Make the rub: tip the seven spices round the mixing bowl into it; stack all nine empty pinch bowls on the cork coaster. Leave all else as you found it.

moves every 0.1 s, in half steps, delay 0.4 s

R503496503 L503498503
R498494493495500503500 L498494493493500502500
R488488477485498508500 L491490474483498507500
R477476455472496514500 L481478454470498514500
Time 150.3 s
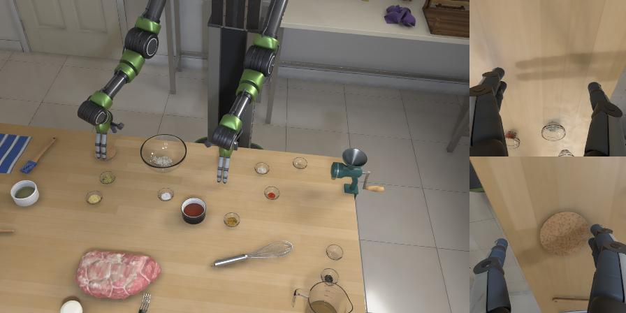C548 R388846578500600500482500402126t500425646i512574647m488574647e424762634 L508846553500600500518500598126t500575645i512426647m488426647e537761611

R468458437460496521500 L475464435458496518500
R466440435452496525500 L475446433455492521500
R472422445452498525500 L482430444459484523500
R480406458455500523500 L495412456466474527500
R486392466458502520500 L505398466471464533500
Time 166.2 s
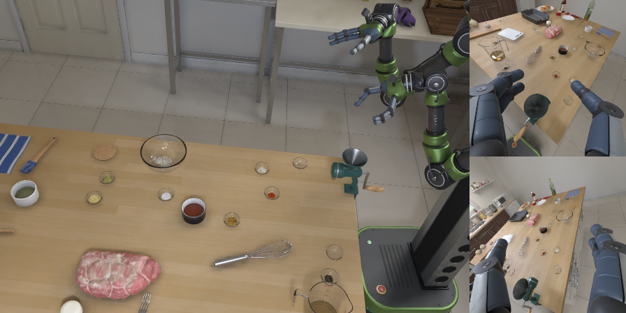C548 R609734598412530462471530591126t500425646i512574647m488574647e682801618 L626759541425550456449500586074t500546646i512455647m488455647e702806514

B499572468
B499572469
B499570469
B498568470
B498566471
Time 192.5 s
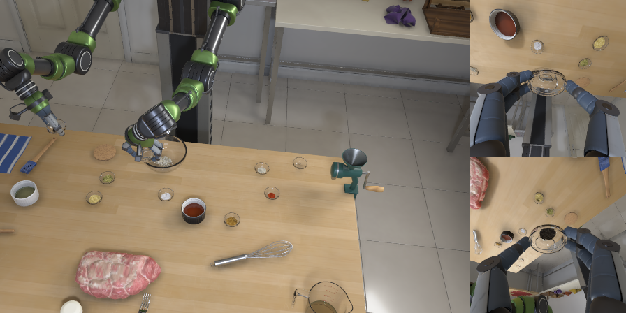C548 R373759512519597517434500575052t500465645i512533646m488534646e371748588 L440784508501597526400500506051t500535645i512469647m488466647e481753573

L412582604500506500500
L412582604500506500500
L412582604
L412582604500506500500
L414582605
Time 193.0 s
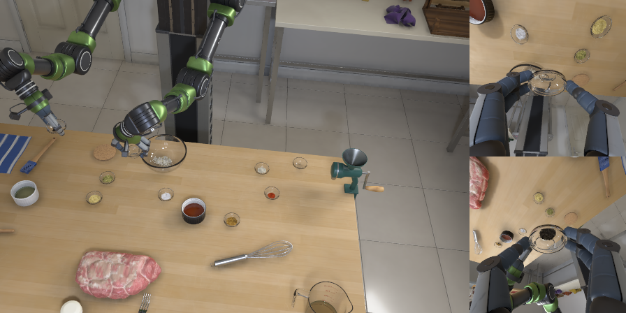C548 R373759512519597517434500575052t500465645i512533646m488534646e371749588 L426798524502597526400500509051t500535645i512469647m488466647e475770585

L414582605500506500500
L414582605501506503500
L414580603501506503500
L424572593499504502500
L434562580499504502500
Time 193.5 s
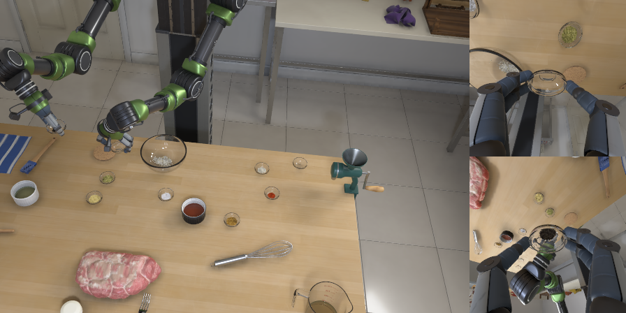C548 R372759512519597517434500575052t500465645i512533646m488534646e371748587 L406816546504597525401501513051t500535645i512469647m488466647e468783600

L454544559
L471528539
L485512520
L494504511
hold
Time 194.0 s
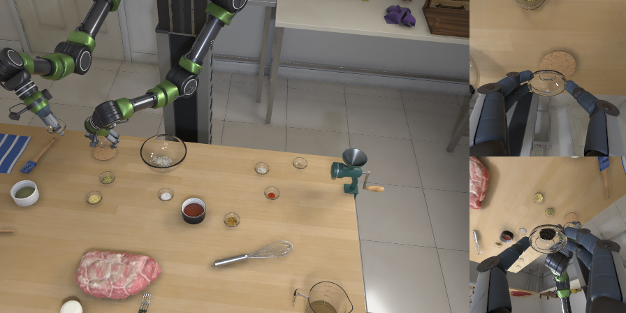C548 R372759512519597517434500575052t500465645i512533646m488534646e371748587 L389832566505597526401500517051t500535645i512469647m488466647e463789612

hold
hold
hold
hold
L504498501
